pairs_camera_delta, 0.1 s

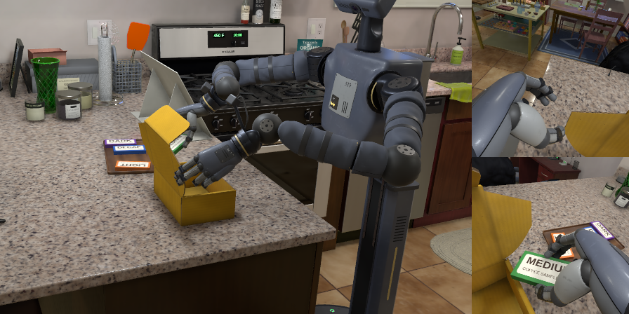R -179 -49 1795, -29 96 -1, -89 -27 38, 46, tips 16 16 124, 24 75 125, 6 80 126, -10 43 56, -22 42 50. L -114 43 1424, -62 49 62, 57 -25 78, 43, tips 15 -18 124, 24 -75 126, 6 -76 125, -10 -40 66, -21 -39 60. Base. Camera 735, 6 -93 -35

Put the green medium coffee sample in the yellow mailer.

R: position x=+31 y=+27 z=-54 rotation rx=+1.0 ry=-8.8 rz=-3.6 grip=-15 thumb thumb_x=+0 thumb_y=+15 thumb_z=-2 index index_x=-1 index_y=-4 index_z=+0 middle middle_x=+0 middle_y=-11 middle_z=-2 ring ring_x=+0 ring_y=+0 ring_z=+0 little little_x=+0 little_y=+0 little_z=+0 | L: position x=+0 y=+0 z=+0 grip=+1 thumb thumb_x=+0 thumb_y=+0 thumb_z=+0 index index_x=+0 index_y=+0 index_z=+0 middle middle_x=+0 middle_y=+0 middle_z=+0 ring ring_x=+0 ring_y=+0 ring_z=+0 little little_x=+1 little_y=+0 little_z=+0 | base forward=+0 left=+0 turn_left=+0.0
